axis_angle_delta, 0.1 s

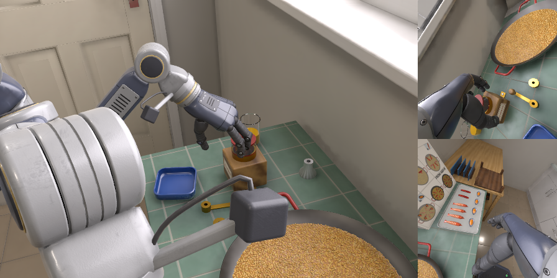R 459 -257 279, 26 18 -95, -2 -98 -19, 96, tips 15 -12 123, 21 106 124, 4 106 125, -13 107 122, -28 104 102. L 488 300 137, 10 17 -98, -93 36 -3, 68, tips 15 -5 124, 23 -88 125, 6 -88 126, -10 -40 66, -21 -39 60. Base. Camera 481 -351 633, -3 81 -58, 100 -3 -8

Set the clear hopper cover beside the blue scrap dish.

right position: 0.0 0.0 0.0; rotation: 0.74 -0.67 -0.11 0.1
left position: 1.9 1.9 0.6; rotation: 0.36 -0.10 -0.93 9.2; gripper: 6.8; thumb: 0.0 0.0 0.0; index: 0.0 0.0 0.0; middle: 0.0 0.0 0.0; ring: 0.0 0.0 -0.1; little: 0.0 0.0 0.0
base: 0.0 0.0 0.0
